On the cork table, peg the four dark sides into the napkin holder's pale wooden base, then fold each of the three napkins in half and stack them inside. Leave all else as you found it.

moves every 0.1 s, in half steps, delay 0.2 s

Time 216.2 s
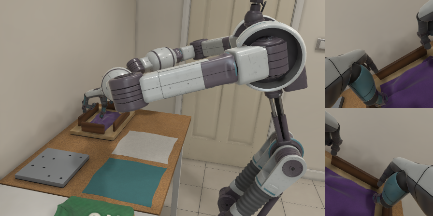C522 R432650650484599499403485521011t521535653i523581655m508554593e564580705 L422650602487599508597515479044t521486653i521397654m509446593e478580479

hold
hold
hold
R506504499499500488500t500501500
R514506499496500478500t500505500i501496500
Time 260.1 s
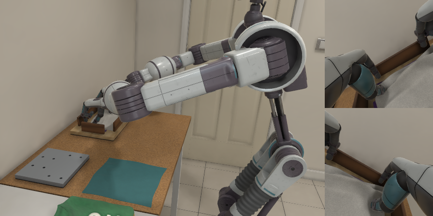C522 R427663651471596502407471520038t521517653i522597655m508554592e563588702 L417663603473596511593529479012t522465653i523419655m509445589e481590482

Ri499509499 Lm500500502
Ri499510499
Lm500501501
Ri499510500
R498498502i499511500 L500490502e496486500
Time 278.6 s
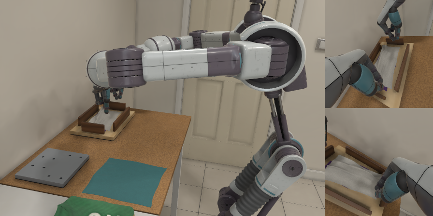C522 R447644648516598492404518521000t519548653i527564655m509554590e561568706 L439642592518598499554489416000t520454653i526439654m509445585e478557464

Ri500503500m499500500
Rm500500501 Lt501497499
Li500497501
Rt501504499m500500499
Li500497500
Rm500500498
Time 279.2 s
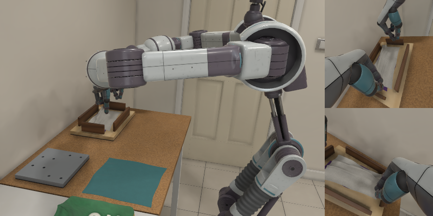C522 R447644648516598492404518521000t519548653i527562655m508554588e561568706 L439641591518598499554489416000t520454652i527437655m509445585e478557464

Rt501503499 Li500499500
hold
hold
Ri500503500
hold
Rm500500499
hold
hold
hold
Li500497500
Lt500498499
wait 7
Rt501502499
Ri500504501
hold
R506500482t501499500i501507502 L506500482500496500500t500501500i500493502m500501501
R515502449502502502500t500485501i499521503m500500503 L514502451500492502500t500514501i498478504m500501504
R524502416502502504500t500468501i497539503m500500506 L521502422500486502500t500529501i497465503m500500507
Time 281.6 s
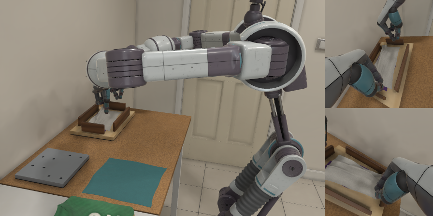C522 R447644647516598492404518521000t519547652i527563655m509554586e561568706 L439641591518598499554489416000t520455652i527439654m509445585e478557463

R529500398502500504500t501467500i496536500m500500507e473510486 L527502404500484502500t501530500i496465500m500500507e532488411
R530498392t501479499i496526498e468508481 L527502398500482504500i496475498e539486407
R532502394502500502500i497514496e462514476 L529504400500482504500t501508499i498489497e544492408
R531504396502500504500t501499500i498503497e460518472 L527502402498482502500t500501500e550498408
R531504396e457520468 L529506400498482502500e554502411
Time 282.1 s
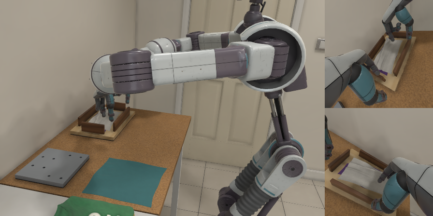C522 R454644624513599493403514522044t520514653i523602657m509554593e554571702 L445642569514599501565491425043t521486653i522399656m509446593e487555440

R530500394500500504500i500497500e451518463 L527504400498482502500i499500500e558500413
R530504394i500498500e447522459 L529504398498482502500e562500415
R532504394502500502500t500501500e446524453 L529504398498482502500i499501500e568500418
R532502394502500504500e443522447 L527502400500482502500t501499500e571500420
R530502394e441522442 L527504400500482502500e575500424
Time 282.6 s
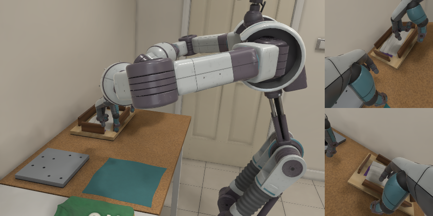C522 R462645597510599493403511522044t521513653i522602655m509554593e541577692 L452643543511599503577493437044t521486653i521398655m509446593e504555417

R532506394502500502500t500501501i499499500e441526436 L529506400498482502500e577502427
R530500394502500504500e442524431 L527502400498482504500e583498431
R532502394e442526427 L529504400498482504500
R531504396502500502500e443528421 L529506400500482502500
R529502396502500504500e443526415 L527504400500482502500
